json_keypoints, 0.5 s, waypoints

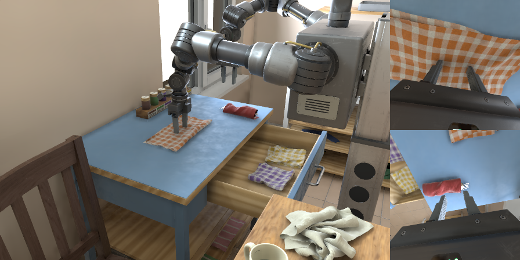R 509 -201 923, 0 0 -100, 100 0 0, 40. L 595 82 782, 0 0 -100, 1 -100 0, 59. Base. Camera -115 1179 1385, 46 -78 -43, -87 -50 -1
{"right": {"points": [508.8, -201.1, 1043.0, 478.6, -201.5, 923.0, 538.5, -201.5, 922.9]}, "left": {"points": [594.9, 82.7, 901.6, 595.2, 42.8, 781.8, 594.7, 121.4, 781.4]}, "base": [0.0, 0.0, 0.000]}

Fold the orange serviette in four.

{"right": {"points": [508.7, -201.1, 1042.8, 478.5, -201.5, 922.9, 538.4, -201.5, 922.8]}, "left": {"points": [595.1, 83.3, 893.2, 595.6, 43.4, 773.4, 595.0, 122.0, 773.0]}, "base": [0.0, 0.0, -0.001]}
